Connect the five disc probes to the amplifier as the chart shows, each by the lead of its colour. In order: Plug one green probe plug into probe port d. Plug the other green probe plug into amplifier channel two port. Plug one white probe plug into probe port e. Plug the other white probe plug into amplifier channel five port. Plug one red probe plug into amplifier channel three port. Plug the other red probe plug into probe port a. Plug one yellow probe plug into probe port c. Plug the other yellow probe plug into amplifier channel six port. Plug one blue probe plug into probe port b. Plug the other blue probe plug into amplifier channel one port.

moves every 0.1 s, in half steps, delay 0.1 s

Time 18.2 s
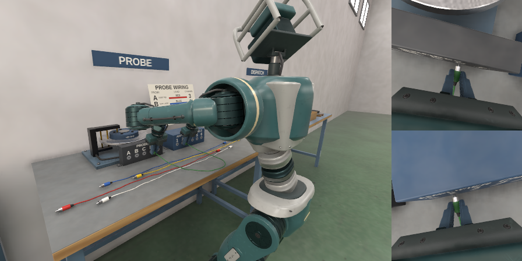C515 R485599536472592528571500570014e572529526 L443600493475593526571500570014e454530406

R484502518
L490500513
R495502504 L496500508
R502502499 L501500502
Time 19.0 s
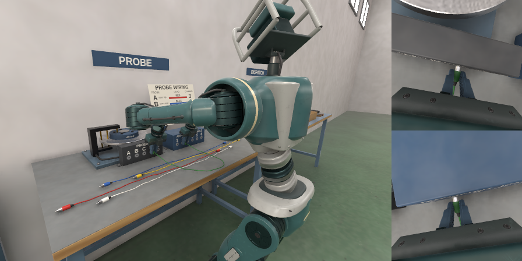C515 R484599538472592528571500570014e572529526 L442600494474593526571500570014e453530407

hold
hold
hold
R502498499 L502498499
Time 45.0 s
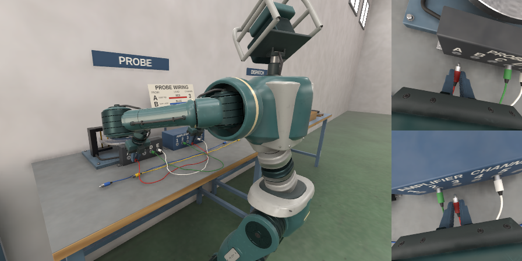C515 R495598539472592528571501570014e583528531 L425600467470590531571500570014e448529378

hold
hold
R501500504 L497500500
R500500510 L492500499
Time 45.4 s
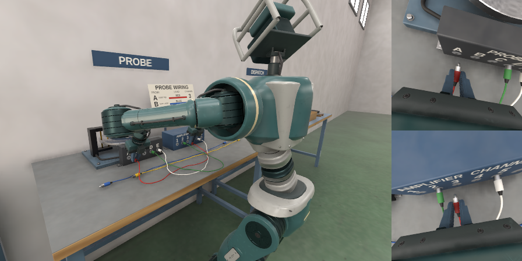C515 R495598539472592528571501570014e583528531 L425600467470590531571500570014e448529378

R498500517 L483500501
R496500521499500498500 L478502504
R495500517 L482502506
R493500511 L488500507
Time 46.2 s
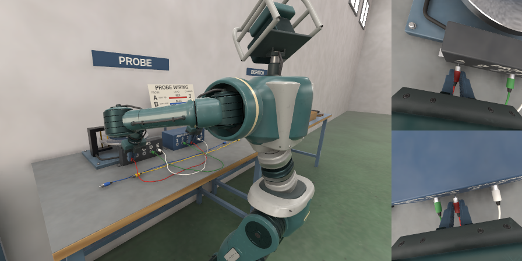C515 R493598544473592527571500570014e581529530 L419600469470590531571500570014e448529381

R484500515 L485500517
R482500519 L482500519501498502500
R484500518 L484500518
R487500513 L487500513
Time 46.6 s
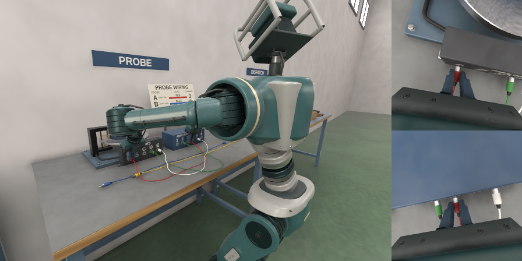C515 R492598546474593526571500570014e579529529 L418600470470591530570500571014e448529383

R495500504 L495500504
R502500499 L502500499
R503500498 L503500498
hold
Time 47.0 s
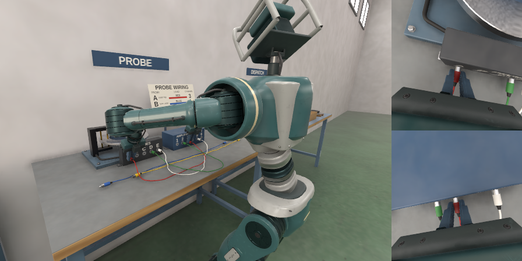C515 R492598546472592527571501570014e580529530 L418600470469590530571500571014e448529383

hold
R502500499502500499512 L502500499500500500512
hold
hold
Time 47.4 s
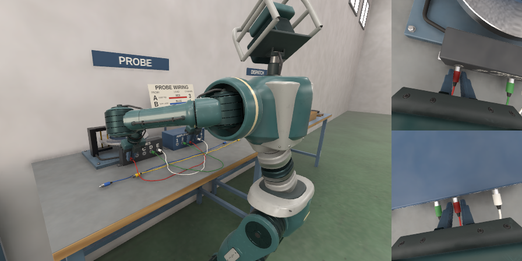C515 R492598546473592528571500570023e580529530 L418600470469590531571500571021e448529382

hold
R503494498 L502496496
R505486493 L505488493
R514470489 L510478490500496500500
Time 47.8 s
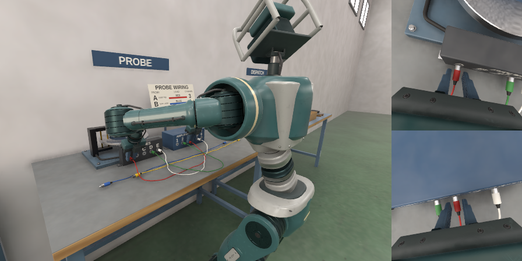C515 R493597545473592528571500570026e580529530 L419600470469590531571500571026e448529382

R528454483 L513470485499490498500
R545444490500508500500 L515468483500482500500
R564446504500520500500 L514472482500472500500
R573458519500530500500 L512478483499466498500e498484501
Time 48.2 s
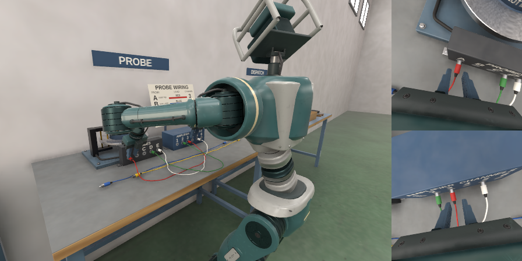C515 R500587543474592529574500567026e586524532 L421593466466590527563500578026e448527379

R573476529500534500500 L512480483499466498500
R571490536500536500500 L512482480500466500500
R569496540502538499500 L512482480502466499500
R570498541502538499500e544492504 L514484479500466497500
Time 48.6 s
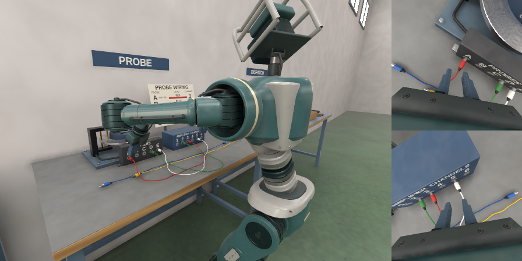C515 R516582549482592536589500546026e599520535 L424589462461590518540500591026e447524379

R570498541502536499500e542490502 L516484478499466498500
R570498541502536499500 L516486478500466500500
R571500539500538500500 L514488476500466500500
R570500537500538500500 L516492475499466498500
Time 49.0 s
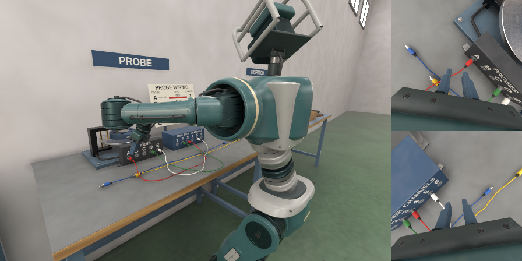C515 R531582558493591540598499520026e608519535 L427585457458590507516499599026e447523379

R569498540502536499500 L517494474499466498500
R569498540502536499500 L517496474500466500500
R571498539502538499500 L516496472502466499500
R571498539502536499500 L518500471500466497500
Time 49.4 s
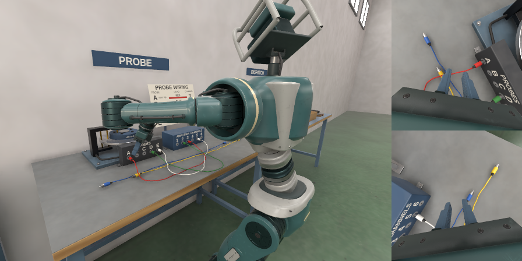C515 R547581566504591541600499491026e617519535 L431584451458591496490499599026e447523380

R568498538502536499500 L519502472499466498500
R570498537500536500500 L519506475499466498500
R570498537500536500500 L517510476500466500500
R570500537502538499500 L516514475500466500500
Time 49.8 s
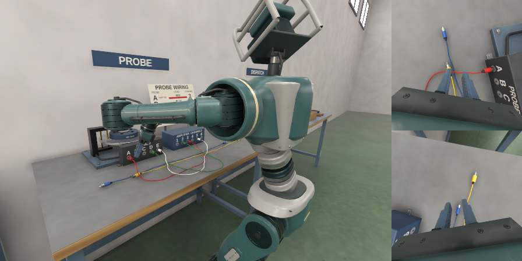C515 R562581574515591539594499465026e624519533 L435585446461591485464500593026e447524380

R570502537502538499500 L514518479499466498500
R566510535502536499500 L510522484500466497500
R561526533503536500500 L509526488502466499500
R550542525503532500500 L508528491500468500500
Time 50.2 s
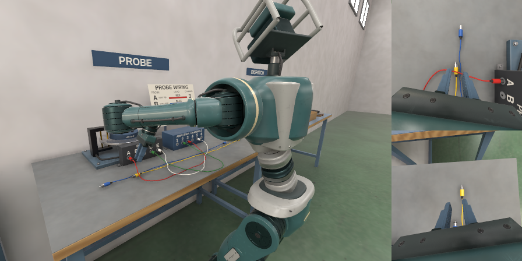C515 R577582582526590534580499440026e629520532 L438589441467591476441500581026e448526381

R532558515500526500500e490512503 L503526495499474498500
R516556508500516500500 L503524498499482498500
R504540502 L502522499500488500500
R500522500500502500500 L500516500
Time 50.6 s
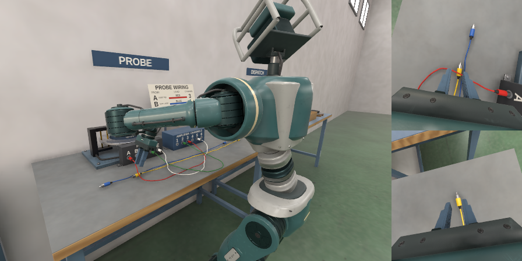C515 R583594585531590529569500427026e629523532 L439594440472591470428500569026e448529383

L500508500
L500502500
hold
hold
R500502500 L501502504500500500497
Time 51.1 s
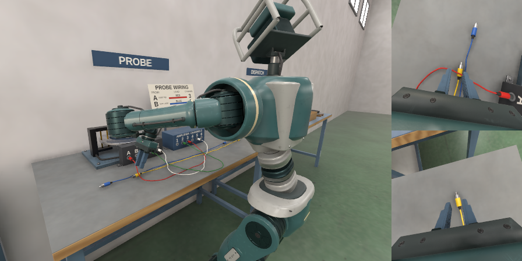C515 R583596585532590529568500427026e628524532 L439596440472591470427500568026e448530384

R503504500 L502506509500498500500
R504508502 L504512518
R504512502 L504516522500498500500
R504516502500498500500 L506522521500496500500
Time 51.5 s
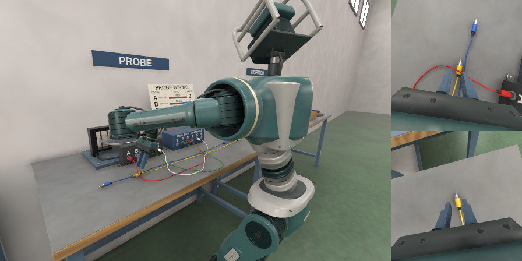C515 R584597585532590529568500427026e628524532 L439598443472591469426500568023e449531386

R504520502 L504526518
R504524502500498500500 L503530510
R502524503500498500500 L500530503
R501524502 L492526493
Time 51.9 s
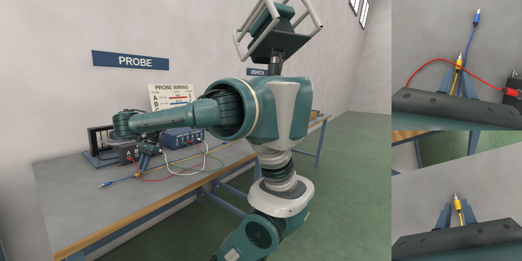C515 R585601585531590530569500428026e628525532 L440604446473591469425500566023e450534390

R501522502 L486518485
R501518502 L484510480
R501514502 L483504478
R502510499 L484500482
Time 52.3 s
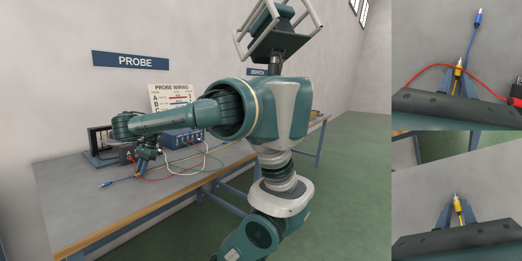C515 R585606586531590530570500428026e627527532 L437607443473591469425500566023e450535388

R500506500 L489500489
R500502500 L495500494
hold
hold
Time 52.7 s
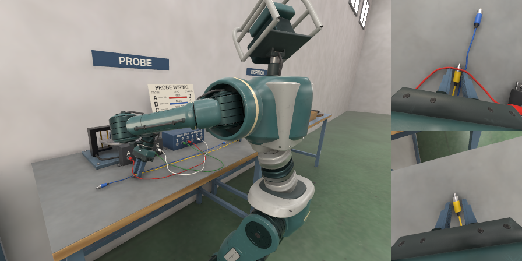C515 R585607586531590530570500428026e626528532 L435607440473591469425500566023e449535386

hold
hold
hold
R500500500500500500474 L500500500500498500490
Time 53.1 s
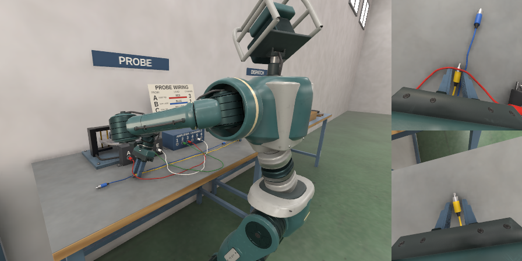C515 R585607586531590530570500428026e626528532 L435607440473591469425500566023e449535385

L500500500500498500490
L500500500500500500490
L500500500500500500493
L500500500500500500493
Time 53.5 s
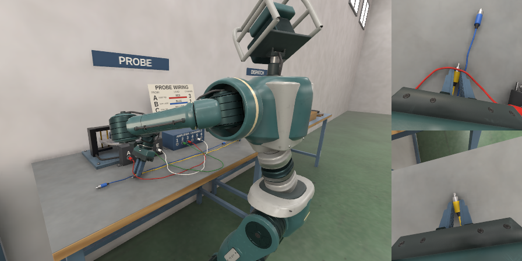C515 R585607586531590530570500428014e626528532 L435607440473591469425500566014e449535386

L500500500500500500493
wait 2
R500496500 L501500502
R498486497 L509498511
R492472493 L520496522
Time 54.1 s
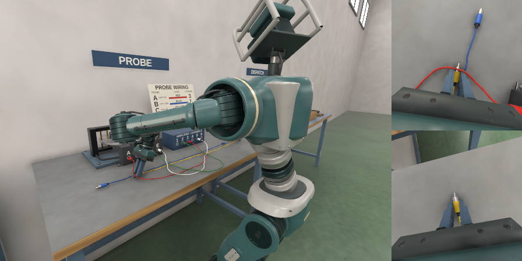C515 R585606586531590530570500428013e626528532 L435607441473591469425500566013e449535386

R486450488 L535490541500502500500
R475432481500496500500 L545482554500508500500
R462426474500484500500 L543470552500520500500
R454432470500474500500 L536460543500532500500
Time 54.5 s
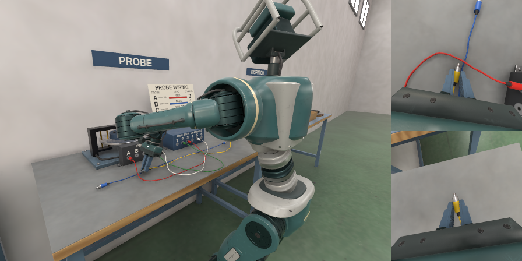C515 R581594582530590531572500430013e628524532 L443604450471591470428500569013e450535393

R451442470500468500500 L525454532500536500500
R452454471500464500500 L514452525500538500500
R452462471500462500500 L508452519500538500500
R449464471500462500500e494482502 L506452518500538500500e496484495
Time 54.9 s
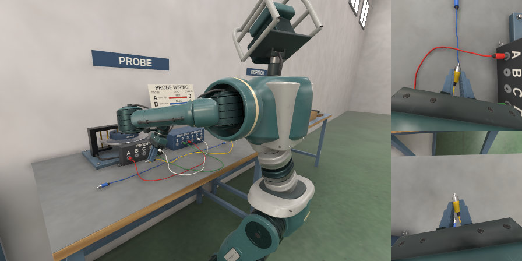C515 R570582576521590538587500451013e629521532 L448594457464591479450500587013e450531396

R448466469500462500500 L503450520500538500500e496468498
R448468469500462500500 L502450522500538500500e496460498
R445470469500462500500 L503450523500536500500e496464495
R444470468500462500500 L503452523500536500500
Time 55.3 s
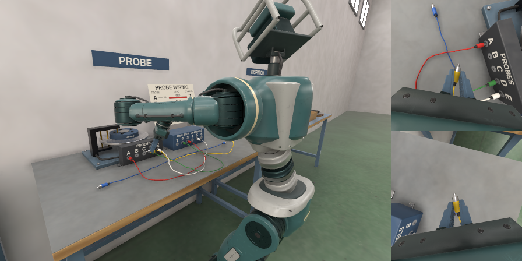C515 R559575569509590542598500478013e627517533 L449583461460591490477500597013e449524395

R446470466499462498500 L500450523500538500500
R447470468500462500500 L500450526500538500500
R443474469498462501500 L498454530500538500500
R441482470498462501500 L496466534500538500500
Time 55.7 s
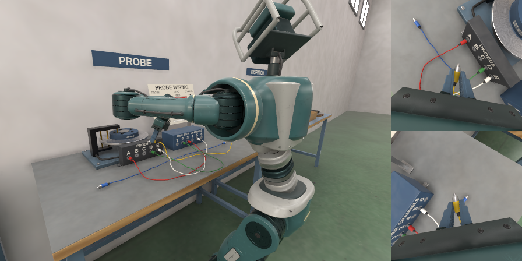C515 R547569562497590543600500507013e623515534 L449572467459591502505500600013e449518394

R437494471500462500500 L488492537500538500500
R437508475500462500500 L487518538500538500500
R442528484500462500500 L486536531500538500500
R449544494498462501500 L487546525501538502500
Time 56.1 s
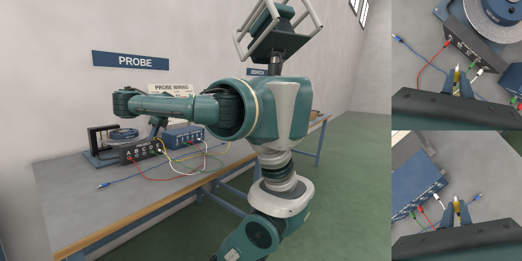C515 R533568557485590540594500535013e617515535 L447572475462591513534500594013e449517395

R460552501500462503500 L488548520501538502500
R469560506501464502500 L490550516500538500500
R474570513500464500500 L490554516500538500500
R477576516500468500500 L490560516500534500500
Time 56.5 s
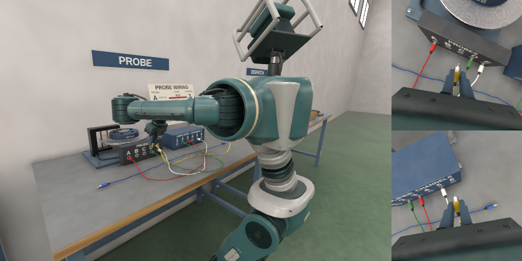C515 R525581557474590534580500560013e613519535 L444583479467591524559500581013e449522393

R480576516501480502500e477524500 L487566515500522500500
R482570516501492502500 L487564515500512500500
R487550513 L490548513
R495530507 L493530508
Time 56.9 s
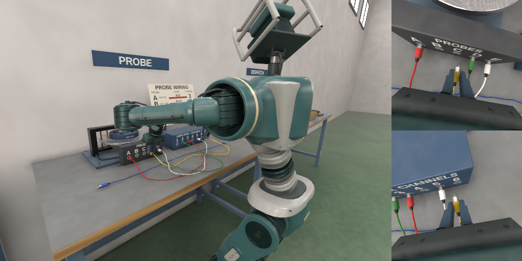C515 R520597561470590531572500570013e609525535 L441597482471592528571500571013e449528394

R498510501500500500500 L497512502501500502500
hold
hold
R501500504 L497498500
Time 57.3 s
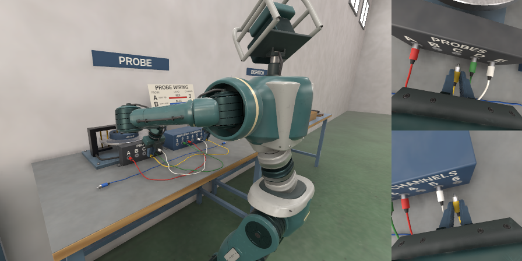C515 R520599562470590531571500570013e607527535 L441600483471591529571500571013e450530395

R501500507 L494498499
R501498512 L489498499500502500500
R500498516499500498500 L484500500
R496498518 L482500504
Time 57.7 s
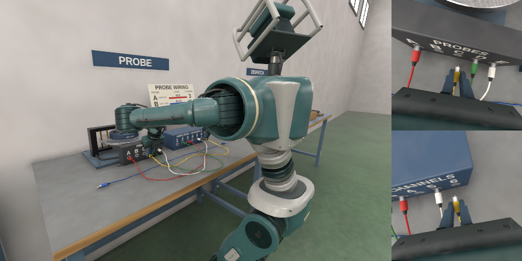C515 R520599563470590531572500570013e607527535 L439599483471591529571500570013e450530394

R494500518 L485500507499500498500
R494500512 L491498507
R495500507 L493498508
R494500505 L494500505
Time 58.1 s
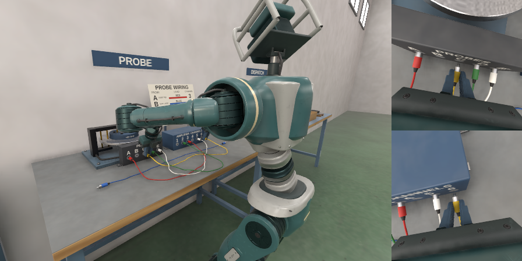C515 R519599567470590531572500570013e605527535 L436599484472592529571500570013e450530395

R492500506 L492500506
R492500509 L492500509
R487500513 L489500511
R484500515 L485500517
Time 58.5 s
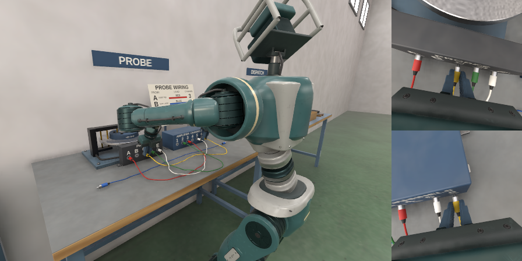C515 R518599568471591530572500570013e604527535 L435599485472592528571500570013e450530397

R481500518 L482500519
R481500518 L484500518
R485500514
R495500504 L497500505
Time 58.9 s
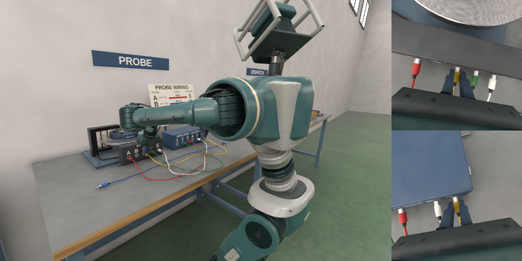C515 R516599569472591530572500570014e601528535 L434599486473592527571500570014e451530399

R502500499 L502500499
R502500496
L502500499
hold
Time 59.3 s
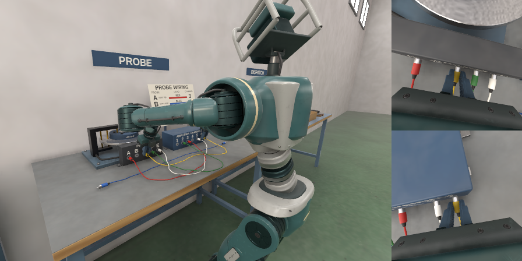C515 R516599569470590531572500570014e602527535 L434599486472592528571500570014e451530398

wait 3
L503500498
hold
hold
R502500496497500500512 L503500498500500500512
hold
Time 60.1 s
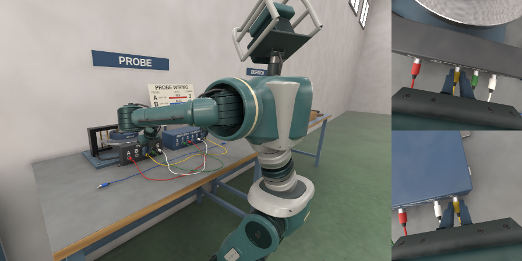C515 R516599569470590531572500570014e603527535 L434599486471591529571500570014e451530398

R502498499500500500500 L502498499
R501500502
R503496500 L503494498
R506488495 L507486492
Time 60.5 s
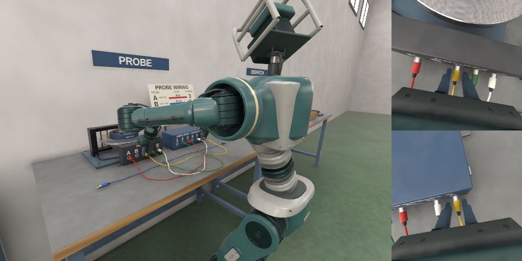C515 R517599569470591530572500570026e603527535 L434599486471591529571500570026e451530397

R511476489500504500500 L510470484500498500500
R517466486500512500500 L515452470500494500500
R523464487500520500500 L514446459500484500500
R523468490500530500500 L504454454500470500500
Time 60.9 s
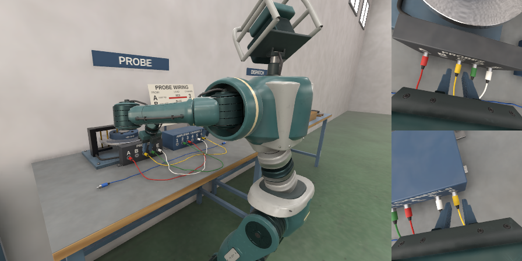C515 R520593566472591532576500565026e606525535 L437591481470591528569500573026e449527393

R525474493500534500500 L493466449500464500500
R526478495500536500500 L484478447499462498500
R528480496500536500500 L478484446500462500500
R530482497499536498500 L474490447500462500500
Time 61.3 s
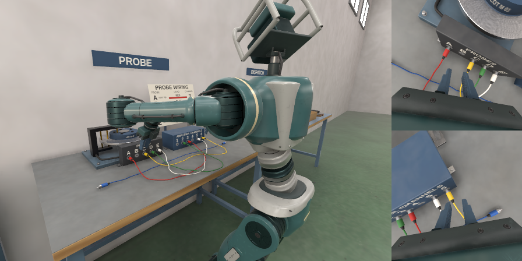C515 R525587565481590538590501544026e609523535 L435584470464591519547500588026e448523386

R532484498499536498500 L471496447500462500500
R533486500500534500500 L471500447500462500500
R536488500500534500500 L471500447500462500500
R537490502500536500500 L474498447500462500500
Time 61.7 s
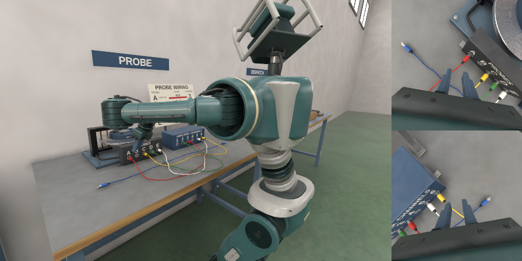C515 R532584564492591542598501518026e610521535 L429583458459591508520500598026e447522380

R536494504499536498500 L473498445500460500500
R538496506499536498500 L471498447500462500500
R538498506500536500500e506492501 L471498447500462500500
R536502504500536500500 L474498447500462500500e501494482
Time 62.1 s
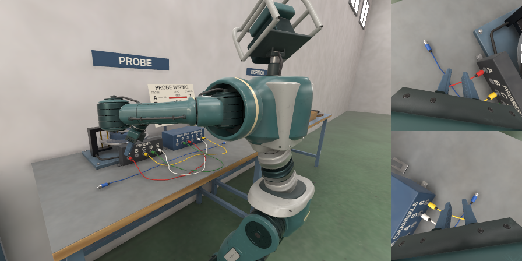C515 R541582565503591542600500491026e612521535 L423583446458591496491500600026e447522375

R536504504502534499500 L474498447500462500500
R536508504500534497500 L472498448500462500500
R534514504499536498500 L474502447498462501500
R528518503500536500500 L474506447498462501500
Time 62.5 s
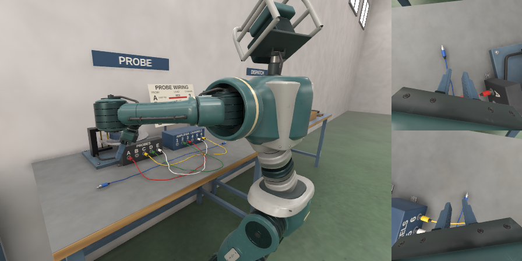C515 R549584566515591540594500465026e613520535 L417582435461591484462500593026e448522370

R524524502500536500500 L476514450500462500500
R520528500500534500500 L477524454500462500500
R514530499500532500500 L482536464500464500500
R507530499500528500500 L492548476500470500500
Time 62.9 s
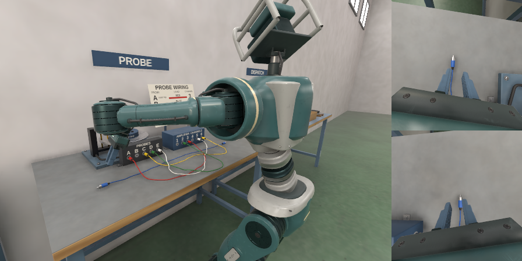C515 R554589566525591534581500441026e612522535 L412586424467591473437500578026e448523367

R502528499500520500500 L496546488500480500500
R502526499500512500500 L499538496500488500500
R502518499500506500500 L500522500
hold
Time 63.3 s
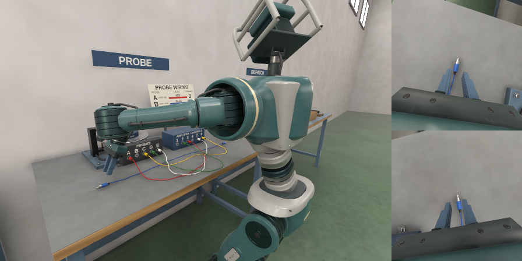C515 R554595566530591530572500431026e609525535 L411595422471591469427500569026e448527369

L500502500
hold
R500500500
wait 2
L498498501
hold
